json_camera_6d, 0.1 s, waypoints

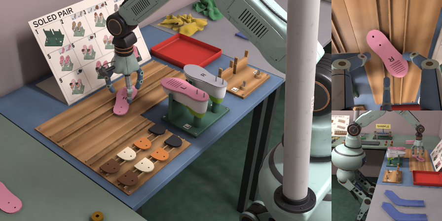R -132 -65 1401, -1 79 61, -26 -59 76, 81, tips 0 -48 146, 42 24 146, -42 24 146. Base. Camera 849, 1 -79 -61
{"arm": {"position": [-0.132, -0.065, 1.401], "rotation": [-0.964, 0.156, -0.214, -0.265, -0.590, 0.763], "gripper": 0.081, "thumb": [0.000, -0.048, 0.146], "index": [0.042, 0.024, 0.146], "middle": [-0.042, 0.024, 0.146]}, "base": [0.000, 0.000, 0.000]}

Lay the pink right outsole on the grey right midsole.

{"arm": {"position": [-0.132, -0.051, 1.411], "rotation": [-0.966, 0.148, -0.212, -0.258, -0.589, 0.766], "gripper": 0.081, "thumb": [0.000, -0.049, 0.146], "index": [0.042, 0.025, 0.146], "middle": [-0.042, 0.024, 0.146]}, "base": [0.000, 0.000, 0.000]}
